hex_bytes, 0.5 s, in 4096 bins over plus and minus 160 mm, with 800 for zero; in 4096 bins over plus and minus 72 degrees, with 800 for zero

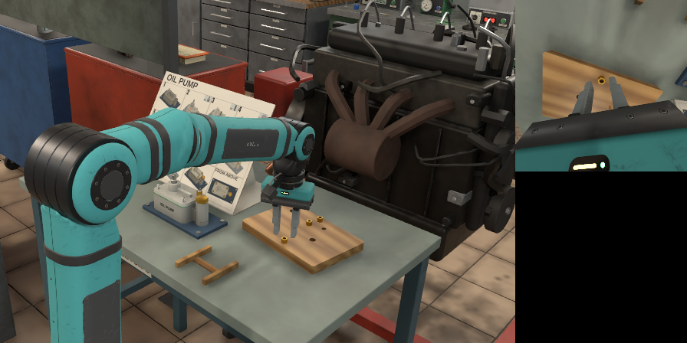R 88 687 1162, 0 100 0, -95 0 31, 29. Camera 1583, 2 42 91, 100 -4 0

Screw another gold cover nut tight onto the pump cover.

8018018C0800800800BB9
